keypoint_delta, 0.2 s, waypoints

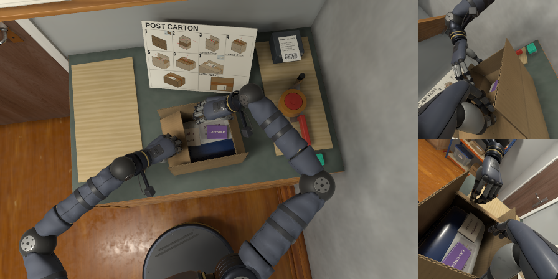R 21 1022 311, -1 100 7, -100 0 -9, 96, tips 15 -17 121, 21 106 124, 4 106 125, -13 107 122, -28 105 102. L -114 1050 201, 25 95 18, -77 31 -55, 4, tips 15 -37 125, 21 -54 124, 4 -57 125, -12 -58 122, -28 -59 109. Base. Camera 2034, 0 97 23, 100 0 0

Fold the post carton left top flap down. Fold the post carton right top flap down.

R488508498496500500505500501t501509503i500500500m500500500r500500500l500500500 L513520505487504490494504495t500500500i501494502m500500500r500499500l500499500 B500500500
